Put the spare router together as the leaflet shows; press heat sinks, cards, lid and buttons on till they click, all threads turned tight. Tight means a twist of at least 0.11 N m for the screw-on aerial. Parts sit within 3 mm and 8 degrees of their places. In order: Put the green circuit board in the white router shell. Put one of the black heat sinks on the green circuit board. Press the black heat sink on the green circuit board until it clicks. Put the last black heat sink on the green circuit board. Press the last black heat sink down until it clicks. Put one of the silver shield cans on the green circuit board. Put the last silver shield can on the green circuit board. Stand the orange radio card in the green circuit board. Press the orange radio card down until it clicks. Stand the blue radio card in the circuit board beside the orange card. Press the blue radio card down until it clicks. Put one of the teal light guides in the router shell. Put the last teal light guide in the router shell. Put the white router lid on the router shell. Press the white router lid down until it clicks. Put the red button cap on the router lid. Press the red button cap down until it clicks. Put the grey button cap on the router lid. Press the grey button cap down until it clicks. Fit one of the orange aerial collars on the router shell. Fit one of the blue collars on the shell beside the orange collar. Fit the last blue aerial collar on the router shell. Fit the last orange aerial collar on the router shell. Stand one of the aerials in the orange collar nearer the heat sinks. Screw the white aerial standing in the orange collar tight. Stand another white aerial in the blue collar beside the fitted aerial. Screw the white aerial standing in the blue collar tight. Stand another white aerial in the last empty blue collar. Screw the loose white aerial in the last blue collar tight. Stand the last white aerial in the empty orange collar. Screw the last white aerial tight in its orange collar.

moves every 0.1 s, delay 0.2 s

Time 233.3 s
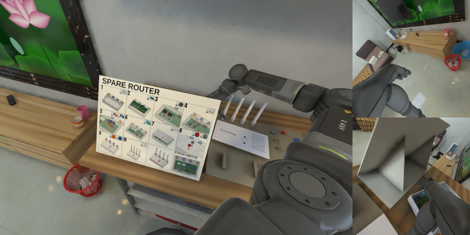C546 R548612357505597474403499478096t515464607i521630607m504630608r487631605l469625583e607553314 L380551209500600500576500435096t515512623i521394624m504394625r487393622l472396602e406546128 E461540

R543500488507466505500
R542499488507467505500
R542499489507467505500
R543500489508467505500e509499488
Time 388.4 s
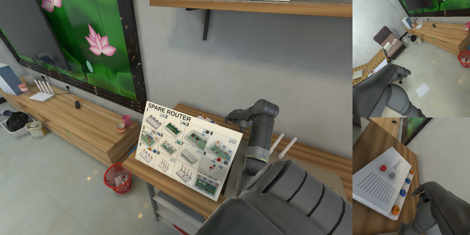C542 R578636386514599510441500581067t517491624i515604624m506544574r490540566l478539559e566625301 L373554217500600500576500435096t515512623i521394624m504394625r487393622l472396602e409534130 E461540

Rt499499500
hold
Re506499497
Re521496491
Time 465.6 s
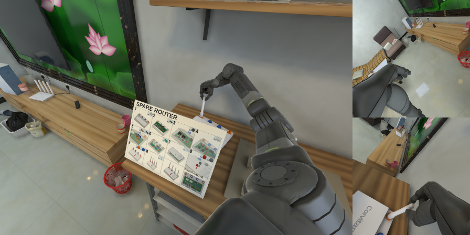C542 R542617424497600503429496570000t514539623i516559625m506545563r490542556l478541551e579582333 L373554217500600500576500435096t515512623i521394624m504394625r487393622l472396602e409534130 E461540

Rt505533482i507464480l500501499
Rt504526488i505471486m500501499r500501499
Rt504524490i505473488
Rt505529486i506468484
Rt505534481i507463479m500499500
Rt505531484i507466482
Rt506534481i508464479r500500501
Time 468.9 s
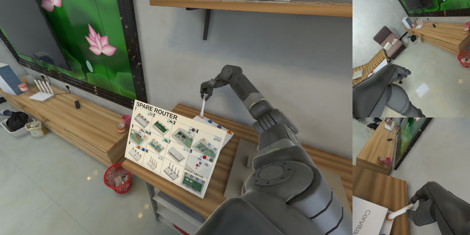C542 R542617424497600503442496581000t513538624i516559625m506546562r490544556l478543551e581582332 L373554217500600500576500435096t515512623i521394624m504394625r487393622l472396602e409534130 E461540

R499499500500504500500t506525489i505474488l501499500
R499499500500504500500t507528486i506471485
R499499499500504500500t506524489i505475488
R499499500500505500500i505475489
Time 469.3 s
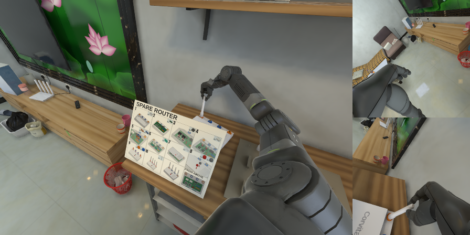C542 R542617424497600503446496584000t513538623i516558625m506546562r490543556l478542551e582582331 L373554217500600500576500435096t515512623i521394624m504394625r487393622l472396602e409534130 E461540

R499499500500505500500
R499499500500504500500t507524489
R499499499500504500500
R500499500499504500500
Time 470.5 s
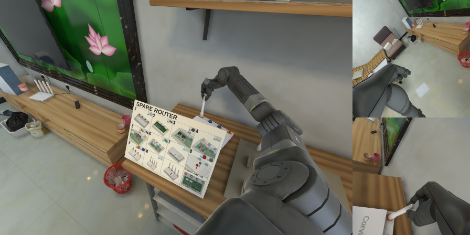C542 R542617424497600503458496591000t512538623i517558625m506546562r490543556l478542551e583582330 L373554217500600500576500435096t515512623i521394624m504394625r487393622l472396602e409534130 E461540

R499499499500502499500
hold
hold
hold
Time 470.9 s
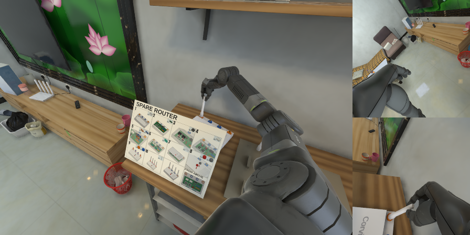C542 R542617424497600503460496592000t512538623i517558625m506546562r490543556l478542551e584582330 L373554217500600500576500435096t515512623i521394624m504394625r487393622l472396602e409534130 E461540

Rt506517494i501484494
Rt501504499i500496499
Rt500499500i500501500
Rt501499500i501501500
Rt501498500i500501500
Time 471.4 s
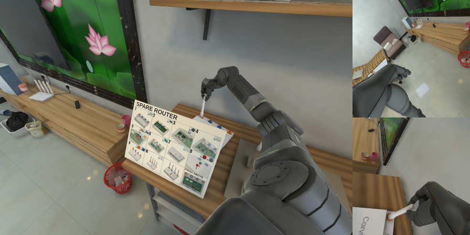C542 R542616424497600503460496591001t511537624i516560626m506546562r490543556l478542551e584582330 L373554217500600500576500435096t515512623i521394624m504394625r487393622l472396602e409534130 E461540

Rt501498500i500502500
Rt502492500i500506499m500500502r500499502l500499501
Rt502490500i499510499m500498506r500496504l501498505
Ri499506500m500499506r500499505l500499504
Rm500500506r500499503l501498504
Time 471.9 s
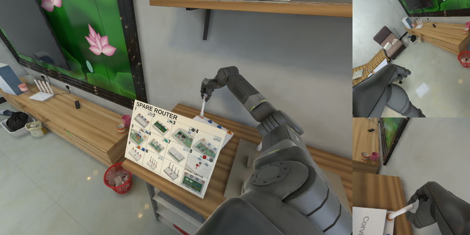C542 R542616424497600503460496592011t513530624i516566625m506545565r490542558l478540552e584582330 L373554217500600500576500435096t515512623i521394624m504394625r487393622l472396602e409534130 E461540

Rt501498500i499499500m500500506r500501504l500499504
Rt501499501m500500502l501499504
Rm500500502r500500503l500501503
Rm500500502l500500502
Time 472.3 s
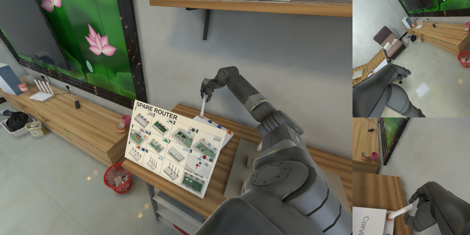C542 R542616424497600503460496592016t514525624i515569625m506544572r490541563l479539558e584582330 L373554217500600500576500435096t515512623i521394624m504394625r487393622l472396602e409534130 E461540

Rm500500502r500500502l500500501
Rr500499501
Rm500500501r500499501
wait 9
R499499501500494500500
R499499501500487500500
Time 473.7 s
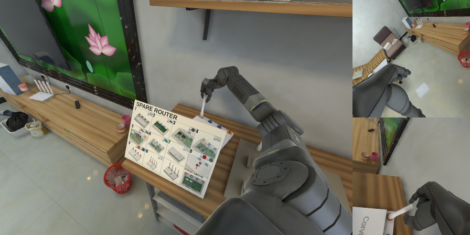C542 R542616424497600503460496592016t515525625i515569625m507544574r490540566l478539560e584582330 L373554217500600500576500435096t515512623i521394624m504394625r487393622l472396602e409534130 E461540

R499499501500482500500
R499500500501482500500
R499500500501482499500
R500500500501482499500
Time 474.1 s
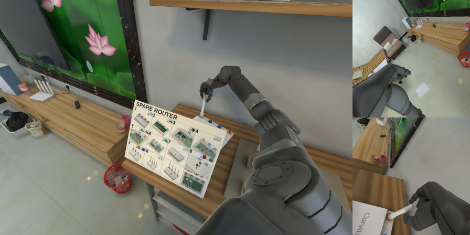C542 R542616424497600503440496580016t515525625i515569625m507544574r490540566l478539560e582582332 L373554217500600500576500435096t515512623i521394624m504394625r487393622l472396602e409534130 E461540

R500499500500482499500
R500500500500482499500
R499500500500482499500
R499500501500482500500
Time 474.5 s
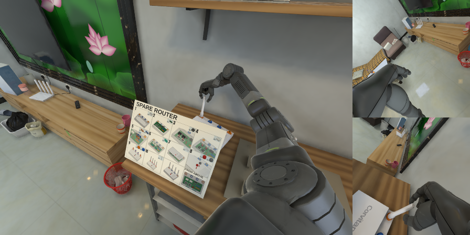C542 R542616424497600503424496565016t515525625i515569625m507544574r490540566l478539560e577581335 L373554217500600500576500435096t515512623i521394624m504394625r487393622l472396602e409534130 E461540

R499499501501482500500
R499499500501483499500
R499499499500488499500
hold
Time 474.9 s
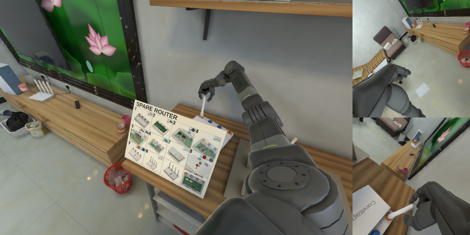C542 R542617424497600503410496543016t515525625i515569625m507544574r490540566l478539560e570578339 L373554217500600500576500435096t515512623i521394624m504394625r487393622l472396602e409534130 E461540

R500499500500499500500
hold
hold
hold
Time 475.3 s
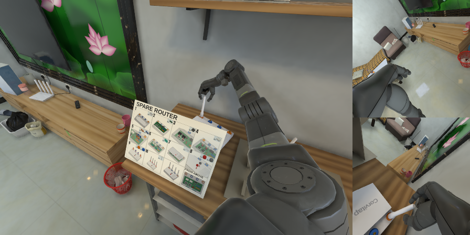C542 R542617424497600502409496541016t515525625i515569625m507544574r490540566l478539560e568576340 L373554217500600500576500435096t515512623i521394624m504394625r487393622l472396602e409534130 E461540

Rt500504500i500498500
Rt500506500i500496500
R499499500t500506500i500496500
Rt500505500i500496500
Rt500505500i500496500
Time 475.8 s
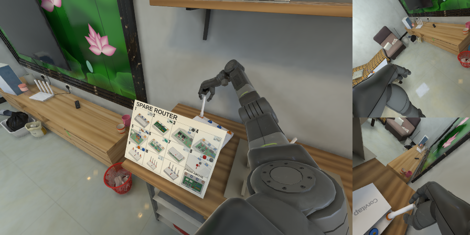C542 R542617424497600503409496541011t515529625i515566625m507544574r490540566l478539560e568576340 L373554217500600500576500435096t515512623i521394624m504394625r487393622l472396602e409534130 E461540

Rt500505500i500496500
Rt500505500i500495500
Rt500505500i500495500
Ri500499500
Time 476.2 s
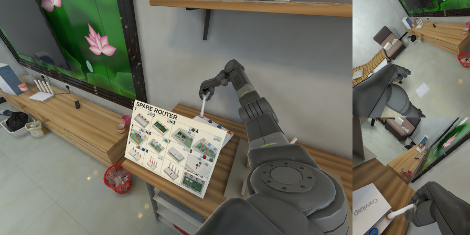C542 R542616424497600503409496541002t515535625i515561626m507544574r490540566l478539560e568576340 L373554217500600500576500435096t515512623i521394624m504394625r487393622l472396602e409534130 E461540

Rt502520492i503481492m500500499r500500499l500500499
Rt505538479i508463479m500500497r500500497l501500497
Rt509549464i512453464
Rt508548465i511454465m500500497r500500497l501501497
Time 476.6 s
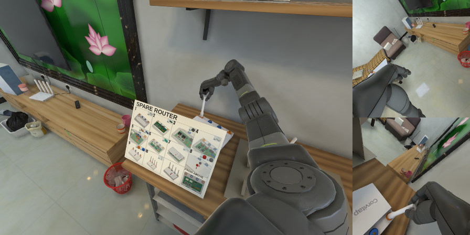C542 R542617424497600502409496541000t515539624i516559625m507544572r490540564l479539558e568576340 L373554217500600500576500435096t515512623i521394624m504394625r487393622l472396602e409534130 E461540

Rt508548465i512453464m500500497r500500497l501501497
Rt508545467i512451465m500500497
Rm500500497r500500497l500500498
hold
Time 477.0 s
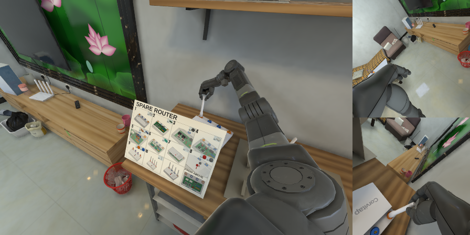C542 R542617424497600502409496541000t515543622i515563625m507544569r491540560l479540555e568577340 L373554217500600500576500435096t515512623i521394624m504394625r487393622l472396602e409534130 E461540

Rm500500497r499501497l500500498
hold
Rm500500497l500501498
hold
Rm500501497r500501499l500501499
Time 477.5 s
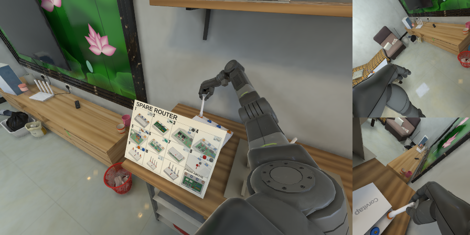C542 R542617424497600503409496541000t515543622i515563625m507544564r490541557l478540552e568577340 L373554217500600500576500435096t515512623i521394624m504394625r487393622l472396602e409534129 E461540

hold
hold
Rr500502499l500501499
hold
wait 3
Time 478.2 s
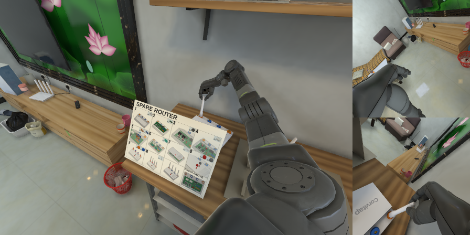C542 R542617424497600503409496541000t515543622i515563625m507545562r490543556l478542550e568577340 L373554217500600500576500435096t515512623i521394624m504394625r487393622l472396602e409534129 E461540

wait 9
R499498500500501500500
R499498500500502500500
R499498499500504500500
R499498499500505499500
R500498500500505499500
R500498500500504500500
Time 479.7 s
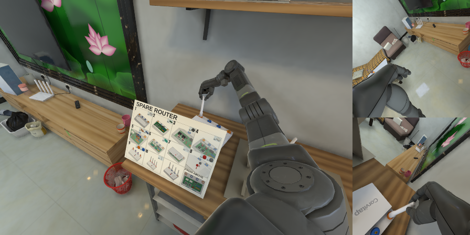C542 R542617424497600503411496545000t515543622i515563625m507545562r490543556l478542550e570578339 L373554217500600500576500435096t515512623i521394624m504394625r487393622l472396602e409534129 E461540

R500498500500504500500
R499498500500504500500
R499498500500504499500
R499498499500504500500
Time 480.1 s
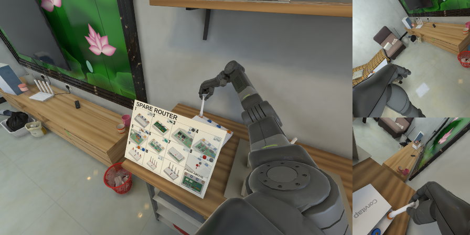C542 R542617424497600503413496549000t514543622i515563625m507545562r490543556l478542550e572579338 L373554217500600500576500435096t515512623i521394624m504394625r487393622l472396602e409534130 E461540

R499498499500503500500
R499498499500502500500
hold
R500499500499502499500
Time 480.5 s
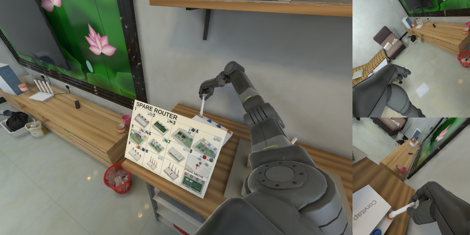C542 R542617424496600503415495553000t513544622i515563625m507545562r490543556l478542550e573580337 L373554217500600500576500435096t515512623i521394624m504394625r487393622l472396602e409534130 E461540

hold
R499498500
R499498499500501500500
R499498499500502500500
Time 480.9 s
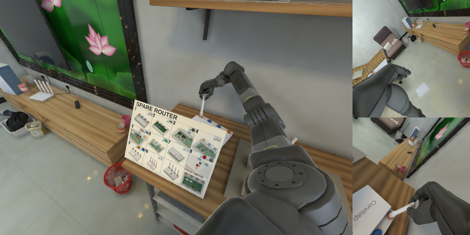C542 R542617424497600502416496554000t513544622i515563625m507545562r490543556l478542550e573580337 L373554217500600500576500435096t515512623i521394624m504394625r487393622l472396602e409534129 E461540

R499498500500503500500
R499498500500503499500
R499498500500504499500
R499498500500504500500t512543468
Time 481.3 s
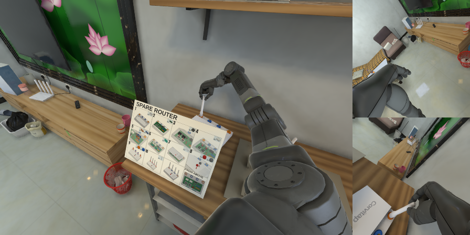C542 R542617424497600503418496557000t513544622i515563625m507545562r490543556l478542550e574581336 L373554217500600500576500435096t515512623i521394624m504394625r487393622l472396602e409534130 E461540

R499498499500504500500
R499498499500504500500
R499498500500504500500
R499498500500503500500
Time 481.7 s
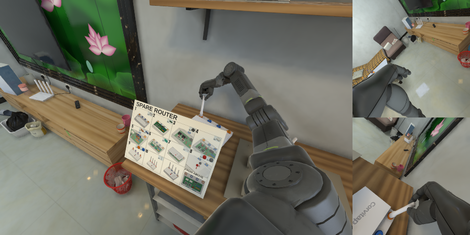C542 R542617424497600503421496561000t513544622i516563625m507545562r490543556l478542550e576581335 L373554217500600500576500435096t515512623i521394624m504394625r487393622l472396602e409534130 E461540

R499498500500502499500
R499499500500500500500
R499499500500499500500
hold
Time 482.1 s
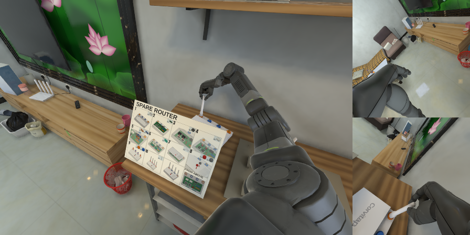C542 R542617424497600503423496564000t513544622i516563625m507545562r490543556l478542550e577582335 L373554217500600500576500435096t515512623i521394624m504394625r487393622l472396602e409534130 E461540

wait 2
Rt510533480i508461480
Rt503511496i502487497
Rt500499500i500501500
Ri500502500
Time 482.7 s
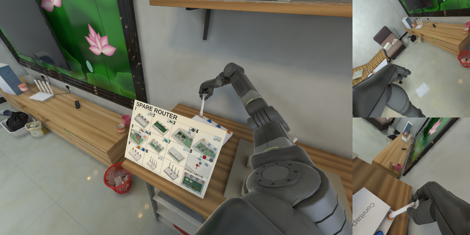C542 R542617424496600503422495563000t513542623i516563625m507545562r490543556l478542550e576581335 L373554217500600500576500435096t515512623i521394624m504394625r487393622l472396602e409534129 E461540

Rt501500499i500503499
Rt501499499i500502500
Rt501492500i500506500m500499502r500499502l500499501
Rt502484501i500507500m500498507r500498504l500499503
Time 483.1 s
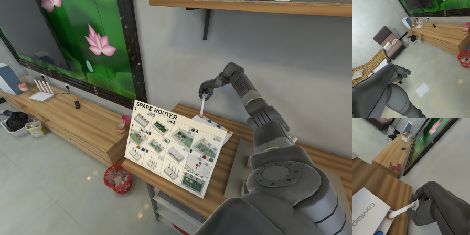C542 R542617424496600503422495563001t513540622i516566625m507545562r490543556l478542550e576581335 L373554217500600500576500435096t515512623i521394624m504394625r487393622l472396602e409534130 E461540

Rt501487501i499505500m500499508r500497505l501498506
Rt501492501i499501500m499499507r500498506l501499504
Ri500498500m499500505r500500504
Rt501499501i500496500r500501504l500500502
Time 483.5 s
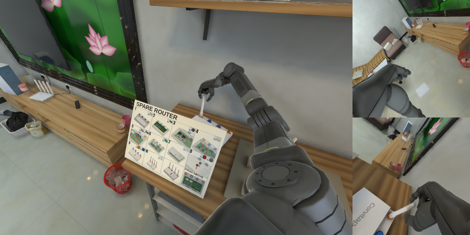C542 R542617424496600503422495563017t514526624i515572625m506543571r490540562l478540556e576581335 L373554217500600500576500435096t515512623i521394624m504394625r487393622l472396602e409534130 E461540

Rm500500502r500500502
Rr500500502
Rl500500502
Rm500501501r500500501
hold
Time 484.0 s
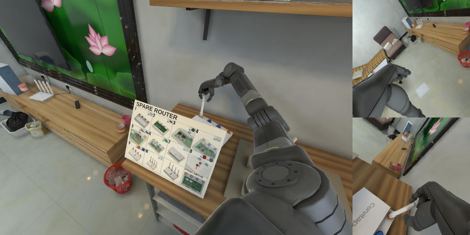C542 R542617424496600503422495563016t515525624i515569625m506544574r490541566l479539560e576581335 L373554217500600500576500435096t515512623i521394624m504394625r487393622l472396602e409534130 E461540

hold
Rl501499501
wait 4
R499499500500498500500
R499499500500495500500
R499500500500493500500
R499499500500493500500
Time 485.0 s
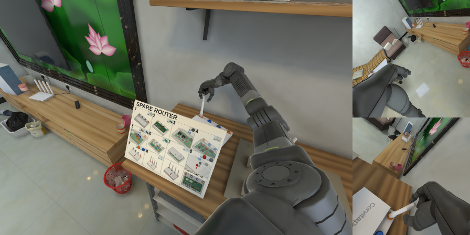C542 R542617424496600503420495560016t515525624i515569625m506544574r490541566l479539560e576581335 L373554217500600500576500435096t515512623i521394624m504394625r487393622l472396602e409534130 E461540

R499500500500494499500
R499499500501494499500
R499499500501494500500
R500499500500494500500
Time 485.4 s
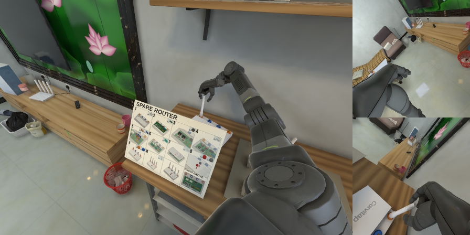C542 R542617424497600503416496553016t515525624i515569625m506544574r490541566l479539560e573580337 L373554217500600500576500435096t515512623i521394624m504394625r487393622l472396602e409534130 E461540

R500499500500493500500
R499499500500493499500
R499499500500494499500
R499500500500494500500
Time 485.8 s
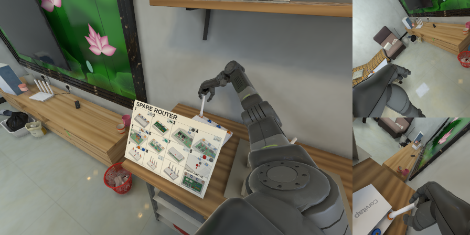C542 R542616424496600503411495545016t515525624i515569625m506544574r490541566l479539560e570578339 L373554217500600500576500435096t515512623i521394624m504394625r487393622l472396602e409534130 E461540

hold
hold
hold
hold
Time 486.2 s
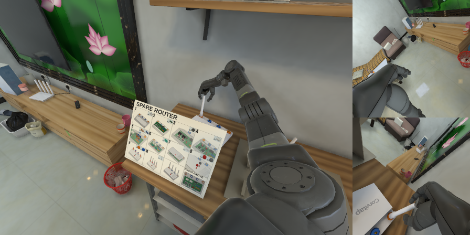C542 R542617424496600503409495541016t515525624i515569625m506544574r490541566l479539560e568577340 L373554217500600500576500435096t515512623i521394624m504394625r487393622l472396602e409534130 E461540

Re504496500
Re508492499
Re509490499
Re508490499
Re507490500
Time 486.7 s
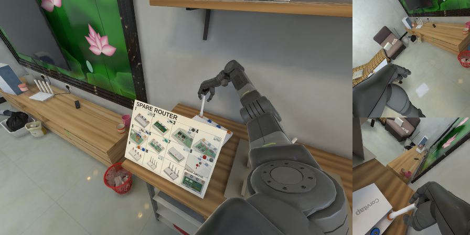C542 R542617424496600503409495541016t515525624i515569625m506544574r490541566l479539560e571574340 L373554217500600500576500435096t515512623i521394624m504394625r487393622l472396602e409534130 E461540

Re507489500
hold
Re505490500
Re505488500
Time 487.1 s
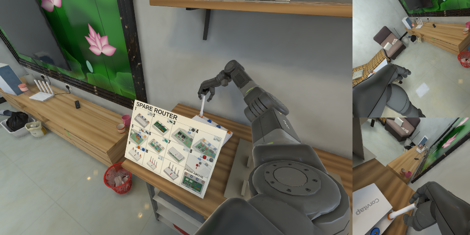C542 R542617424496600503409495541016t515525624i515569625m506544574r490541566l479539560e573571340 L373554217500600500576500435096t515512623i521394624m504394625r487393622l472396602e409534130 E461540

hold
Re503489500
hold
Re502488501
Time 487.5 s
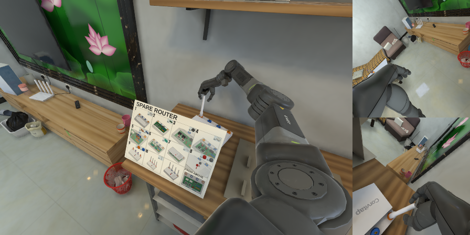C542 R542617424496600503409495541016t515525624i515569625m506544574r490541566l479539560e574567340 L373554217500600500576500435096t515512623i521394624m504394625r487393622l472396602e409534130 E461540

hold
Re501489501
hold
Re500488502
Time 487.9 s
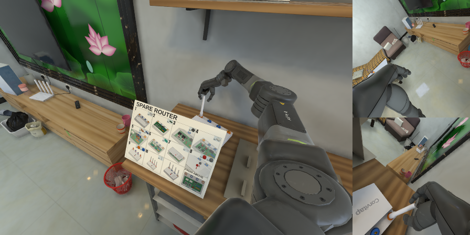C542 R542617424496600503409495541016t515525624i515569625m506544574r490541566l479539560e575563340 L373554217500600500576500435096t515512623i521394624m504394625r487393622l472396602e409534130 E461540

hold
Re499488501
R499500499
Re499491501
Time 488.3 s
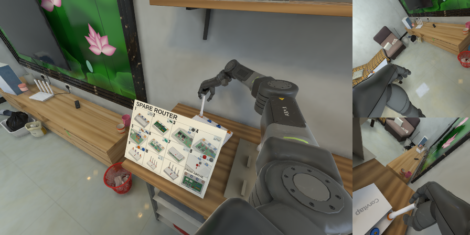C542 R542616424496600503409495541016t515525624i515569625m506544574r490541566l479539560e575559340 L373553217500600500576500435096t515512623i521394624m504394625r487393622l472396602e409534130 E461540

hold
hold
hold
R499501499507500496500t500498500i500502500
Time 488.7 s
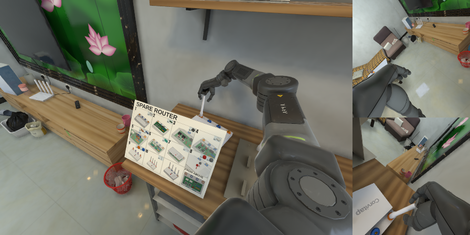C542 R542617424496600503409495541016t515525624i515569625m506544574r490541566l479539560e575557340 L373554217500600500576500435096t515512623i521394624m504394625r487393622l472396602e409535130 E461540

R498503498515500492500
R497504496523500488500
R496505494527499487500
R494505494527499488500
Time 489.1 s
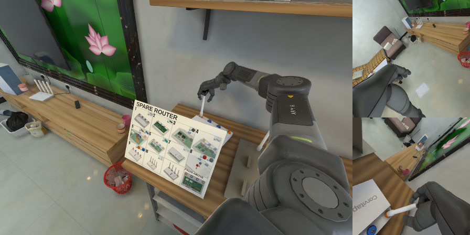C542 R542618424505598520409497540019t515523624i515571625m506544574r490541566l479539560e584555335 L373554217500600500576500435096t515512623i521394624m504394625r487393622l472396602e409535130 E461540

R494506495523499489500
R495506497520499490500
R496505498518499491500
R496505498516499492500
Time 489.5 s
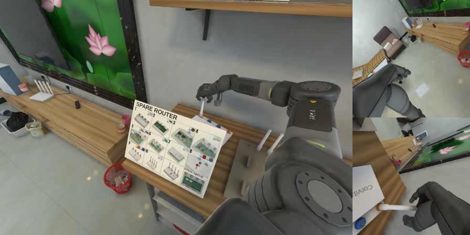C542 R541620423519584550408498539019t515523624i515571625m506544574r490541566l479539560e593555329 L373554217500600500576500435096t515512623i521394624m504394625r487393622l472396602e409535130 E461540

R497505498515500493500
R498505498514500493500
R498509499513500494500
R498519501512500494500
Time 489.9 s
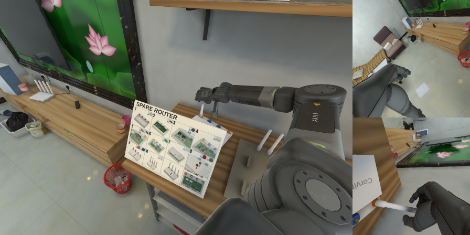C542 R541621423527568568407499538019t515523624i515571625m506544574r490541566l479539560e595557327 L373554217500600500576500435096t515512623i521394624m504394625r487393622l472396602e409535130 E461540

R498528501511500495500e492514505
R498535501509500496500e489519508
R499543502506500498500e487522508
R499544502
